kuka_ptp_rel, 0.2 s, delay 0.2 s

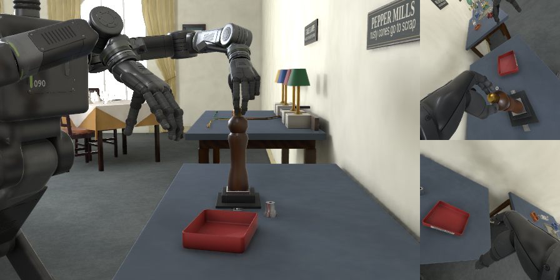R joints 76 39 -67 120 -131 97 -110, 464 -121 244, 0 0 -100, 100 0 0, 96, tips 15 -12 123, 21 106 124, 4 106 125, -13 107 122, -28 104 102. L joints 110 69 -105 103 112 -56 -27, 464 285 258, 0 0 -100, -57 82 0, 29, tips 15 -24 124, 24 -68 126, 6 -68 126, -10 -40 66, -21 -39 59. Torso joints 296. Base. Camera 975 -862 355, -46 88 -14, 89 46 -1

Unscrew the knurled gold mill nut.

R: PTP_REL {A1 -0.01, A2 0.01, A3 -0.01, A4 0.16, A5 -0.02, A6 0.08, A7 0.11}
L: PTP_REL {A1 -0.86, A2 -1.35, A3 0.94, A4 -2.22, A5 1.58, A6 -3.21, A7 -4.84}
L: GRIP(4.1)
L: SET_thumb({thumb_x 0.0, thumb_y -1.5, thumb_z 0.0})
L: SET_index({index_x 0.0, index_y 1.9, index_z 0.1})
L: SET_middle({middle_x -0.1, middle_y 2.3, middle_z 0.0})
